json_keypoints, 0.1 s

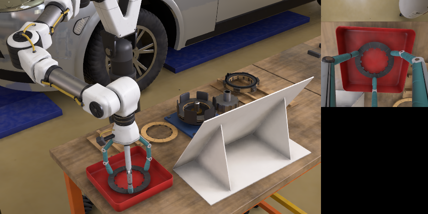R 561 -462 20, 0 0 -100, -79 61 0, 112, tips 0 -62 199, 54 33 200, -54 32 200. Base. Camera 1372 -1108 906, -61 59 -53, 71 71 -3
{"arm": {"points": [560.5, -461.4, 139.6, 613.0, -502.2, 19.8, 508.3, -421.0, 19.5], "thumb": [0.0, -61.6, 198.9], "index": [54.5, 32.6, 199.5], "middle": [-54.3, 31.7, 199.6]}, "base": [0.0, 0.0, 0.000]}

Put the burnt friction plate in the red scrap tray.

{"arm": {"points": [560.3, -462.4, 136.2, 607.2, -498.8, 16.4, 514.1, -426.5, 15.9], "thumb": [0.0, -29.6, 196.1], "index": [11.5, 6.5, 192.6], "middle": [-12.3, 6.7, 192.6]}}
